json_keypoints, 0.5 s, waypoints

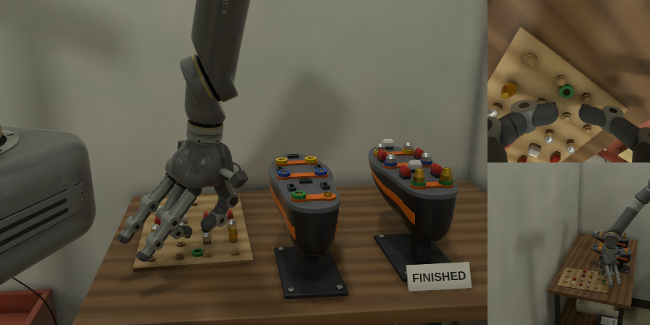R 520 36 53, 0 16 -99, -91 41 6, 22, tips 0 -24 158, 30 123 159, 0 22 161, -30 124 157. Base. Camera -159 -379 427, 86 40 -30, 41 -91 -3
{"arm": {"points": [520.4, 17.6, 171.6, 539.8, 27.7, 51.7, 501.2, 45.0, 54.4], "thumb": [0.0, -24.0, 158.2], "index": [30.3, 123.0, 158.6], "middle": [0.0, 21.7, 160.5], "ring": [-30.3, 124.5, 157.0]}, "base": [0.0, 0.0, 0.000]}

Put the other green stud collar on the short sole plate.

{"arm": {"points": [520.0, 16.8, 133.7, 539.7, 27.9, 14.0, 500.7, 45.3, 16.8], "thumb": [0.0, -24.3, 158.2], "index": [30.3, 124.9, 156.8], "middle": [0.0, 21.0, 160.5], "ring": [-30.3, 124.2, 157.1]}}
